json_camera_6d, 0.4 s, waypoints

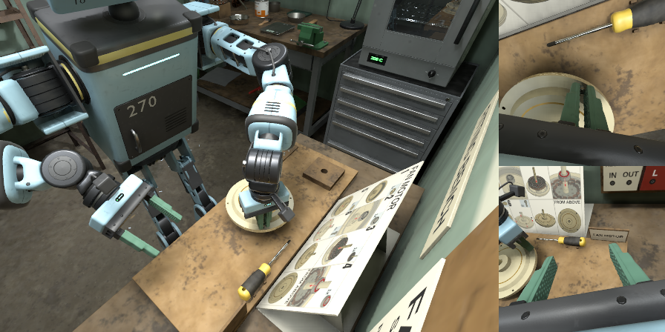R -168 133 535, 78 60 19, -34 65 -68, 73. L 37 150 716, 3 72 69, -94 25 -22, 8. Base. Camera 694, -2 -72 -69
{"right": {"position": [-0.168, 0.133, 0.535], "rotation": [0.528, -0.464, -0.711, -0.341, 0.651, -0.678], "gripper": 0.073}, "left": {"position": [0.037, 0.150, 0.716], "rotation": [0.333, 0.648, -0.685, -0.943, 0.249, -0.222], "gripper": 0.008}, "base": [0.000, 0.000, 0.000]}

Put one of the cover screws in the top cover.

{"right": {"position": [-0.168, 0.133, 0.535], "rotation": [0.528, -0.464, -0.711, -0.341, 0.651, -0.678], "gripper": 0.073}, "left": {"position": [0.038, 0.157, 0.722], "rotation": [0.333, 0.649, -0.685, -0.943, 0.249, -0.222], "gripper": 0.000}, "base": [0.000, 0.000, 0.000]}
